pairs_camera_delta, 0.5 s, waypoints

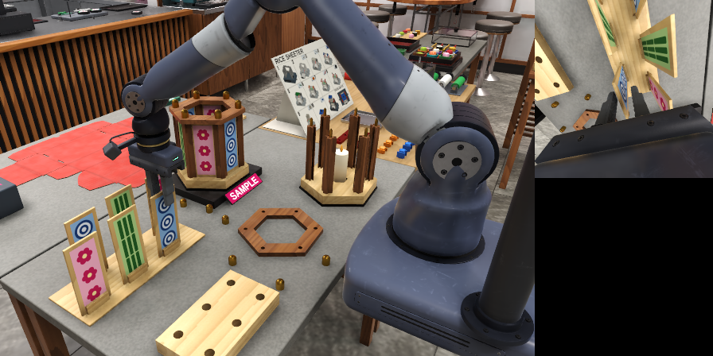R -223 40 903, 1 87 50, -83 -27 48, 28. Base. Camera 628, -1 -87 -49

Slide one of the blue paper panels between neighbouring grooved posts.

position x=+0 y=+1 z=+0 rotation rx=-0.1 ry=-0.2 rz=+0.4 grip=-28 | base forward=+0 left=+0 turn_left=+0.0
